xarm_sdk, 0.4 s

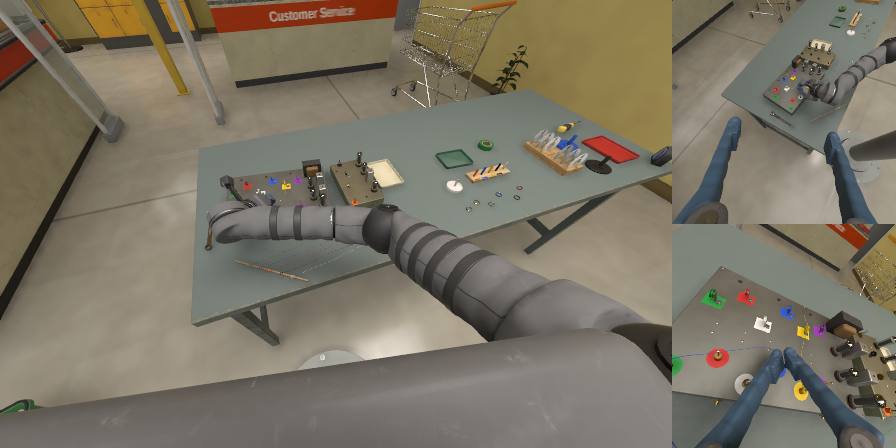R 613 146 78, 79 -14 -59, 27 -79 55, 1. L 378 459 481, 53 -43 -73, -79 -57 -24, 124. Camera 93 -9 618, 59 -7 -80, -12 -99 0
right.set_servo_cartesian([612.7, 146.3, 77.6, 137.4, -36.3, 47.1])
right.set_gripper_position(9)
left.set_servo_cartesian([378.0, 458.7, 481.3, -162.1, -39.8, -65.7])
left.set_gripper_position(850)

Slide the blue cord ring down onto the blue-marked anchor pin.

right.set_servo_cartesian([612.7, 146.3, 74.7, 137.7, -36.1, 46.9])
right.set_gripper_position(51)
left.set_servo_cartesian([377.8, 458.6, 481.5, -162.0, -39.8, -65.7])
